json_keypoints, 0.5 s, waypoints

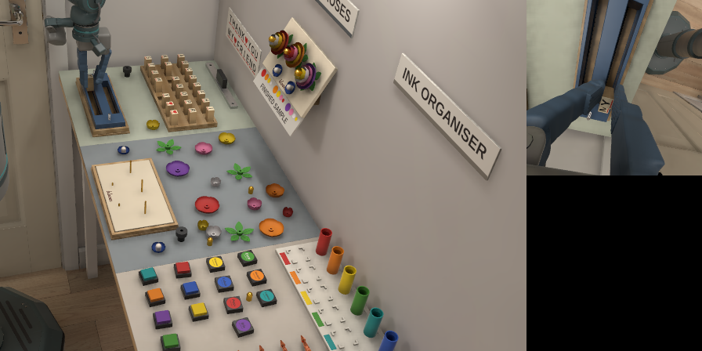R 446 104 910, -1 0 -100, -96 27 1, 17. Base. Camera -222 -1349 1886, 54 57 -62, 79 -60 13
{"arm": {"points": [447.7, 104.0, 1030.0, 463.7, 99.4, 909.8, 428.3, 109.4, 910.3]}, "base": [0.0, 0.0, 0.000]}

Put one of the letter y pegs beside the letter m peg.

{"arm": {"points": [447.5, 106.6, 1016.3, 471.2, 99.8, 896.1, 421.5, 113.8, 896.6]}, "base": [0.2, 0.0, 0.000]}
